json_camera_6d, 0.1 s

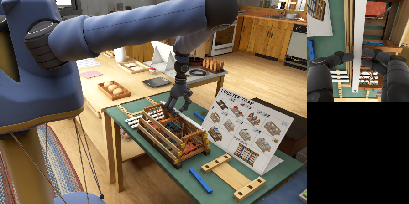R 135 58 1282, -2 90 45, -84 23 -50, 20, tips 0 -22 159, 15 20 160, -15 20 160. Camera 1575, 1 -89 -45
{"arm": {"position": [0.135, 0.058, 1.282], "rotation": [0.545, 0.384, -0.745, -0.838, 0.226, -0.496], "gripper": 0.020, "thumb": [0.000, -0.022, 0.159], "index": [0.015, 0.020, 0.160], "middle": [-0.015, 0.020, 0.160]}}

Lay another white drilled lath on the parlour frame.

{"arm": {"position": [0.129, 0.031, 1.284], "rotation": [0.497, 0.398, -0.771, -0.867, 0.205, -0.453], "gripper": 0.020, "thumb": [0.000, -0.022, 0.159], "index": [0.015, 0.020, 0.160], "middle": [-0.015, 0.020, 0.160]}}
